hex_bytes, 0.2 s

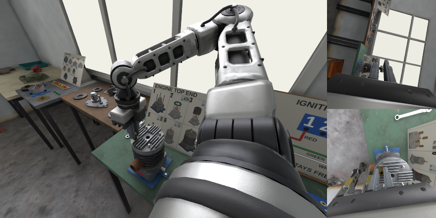R -102 315 310, -1 100 0, 44 0 90, 12. L -516 307 -103, 16 0 99, 0 -100 0, 13. Base. Head -60 34. Camera 526, 0 57 82, 100 0 0

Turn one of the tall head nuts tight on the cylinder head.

80B7FC80280F7EED1DED1800800800800800800E28800800800800800
